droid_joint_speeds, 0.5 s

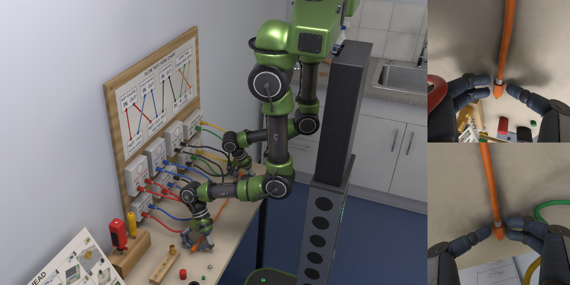R joints -18 -11 85 -4 -107 22, 323 -191 854, 19 -25 -95, 98 5 18, 22, tips 0 -19 128, 12 20 131, -12 20 130. L joints 7 -13 87 -16 -103 -1, 313 313 854, 17 26 -95, -99 2 -17, 23, tips 0 20 128, 12 -20 130, -12 -20 130. Torso joints 841. Base. Camera -260 1354 2106, 36 -76 -54, -91 -42 -1

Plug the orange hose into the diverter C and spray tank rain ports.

[0.01, 0.01, -0.02, 0.00, -0.01, -0.01, 0.89, 0.000, 0.009, 0.000, 0.000, -0.010, -0.001, 0.000, -0.011, 0.000, 0.00, 0.00, 0.00, 0.00, 0.00, 0.00, 0.88, 0.000, -0.012, 0.000, 0.000, 0.009, 0.000, 0.000, 0.010, 0.000, 0.000, 0.000, 0.000, 0.000]
